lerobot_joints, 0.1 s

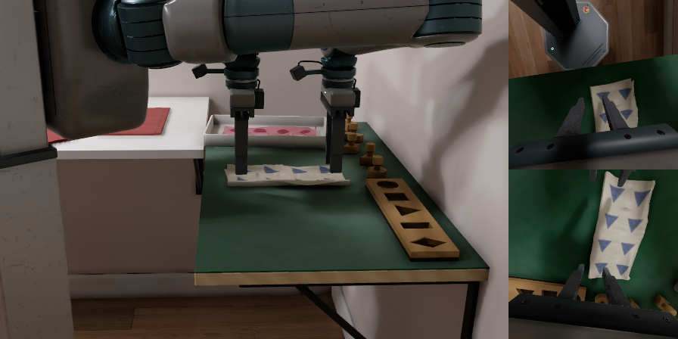R joints 100 53 -111 128 -94 75 -69, 478 -257 53, 2 2 -100, 60 80 2, 44. L joints 88 -8 -97 118 -94 86 -90, 321 -141 52, 1 2 -100, 60 80 2, 44. Torso joints 623. Base. Camera -432 -1085 466, 60 72 -33, 77 -64 1
{"right_j1.pos": 100.2, "right_j2.pos": 52.9, "right_j3.pos": -111.1, "right_j4.pos": 127.9, "right_j5.pos": -94.1, "right_j6.pos": 75.0, "right_j7.pos": -68.9, "right_grip.pos": 35, "left_j1.pos": 88.4, "left_j2.pos": -8.2, "left_j3.pos": -96.6, "left_j4.pos": 118.1, "left_j5.pos": -94.4, "left_j6.pos": 86.2, "left_j7.pos": -90.1, "left_grip.pos": 34, "t1.pos": 623.1, "forward.pos": 0.0, "left.pos": 0.0, "turn_left.pos": 0.0}

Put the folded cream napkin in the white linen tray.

{"right_j1.pos": 100.1, "right_j2.pos": 53.9, "right_j3.pos": -111.3, "right_j4.pos": 128.6, "right_j5.pos": -94.5, "right_j6.pos": 75.0, "right_j7.pos": -69.2, "right_grip.pos": 35, "left_j1.pos": 88.3, "left_j2.pos": -9.3, "left_j3.pos": -96.8, "left_j4.pos": 117.9, "left_j5.pos": -94.9, "left_j6.pos": 86.2, "left_j7.pos": -89.4, "left_grip.pos": 34, "t1.pos": 623.2, "forward.pos": 0.0, "left.pos": 0.1, "turn_left.pos": 0.0}
